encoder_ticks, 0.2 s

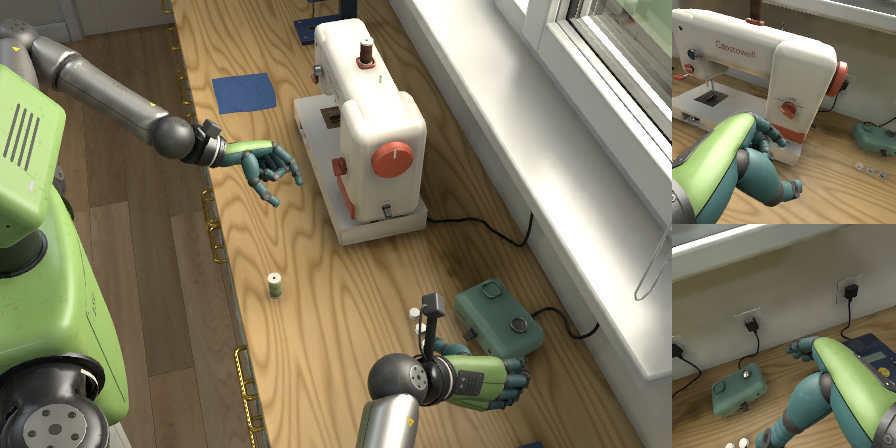R joints 77 59 -82 116 38 -56 125, 609 -187 206, 40 62 -68, 80 -59 -7, 96, tips 15 -17 120, 21 109 122, 4 111 123, -13 113 118, -28 110 98. L joints 18 90 -41 138 14 -37 134, 460 266 168, 40 -63 -67, -86 -50 -4, 32, tips 15 -14 124, 15 -79 125, 6 -43 74, -10 -40 65, -21 -39 59. Camera 210 -652 1144, 23 62 -75, 94 -35 0
2919,2724,1118,3366,2475,1416,3472,96,15,-17,120,21,109,122,4,111,123,-13,113,118,-28,110,98,2258,3075,1580,3615,2206,1631,3568,32,15,-14,124,15,-79,125,6,-43,74,-10,-40,65,-21,-39,59

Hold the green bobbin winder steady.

2909,2685,1094,3244,2536,1559,3321,96,15,-19,119,21,112,121,4,112,122,-13,113,118,-28,111,97,2208,3082,1528,3602,2076,1743,3615,38,15,-10,124,15,-83,125,6,-44,75,-10,-40,66,-21,-39,59
